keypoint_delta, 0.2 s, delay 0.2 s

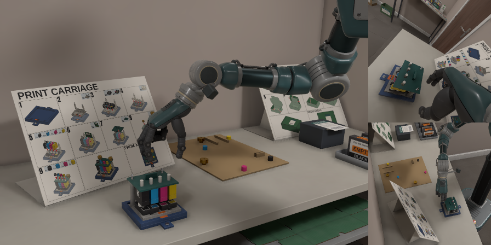R -45 324 889, 0 100 -2, -97 -1 -25, 58, tips 15 10 124, 24 82 126, 6 84 125, -10 40 66, -22 39 59. Base. Camera 445, 0 26 97, 100 -1 0

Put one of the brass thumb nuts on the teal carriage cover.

R532514564482501478516501524t500509500i500490500m500488500r500501500l500500500 B500500500
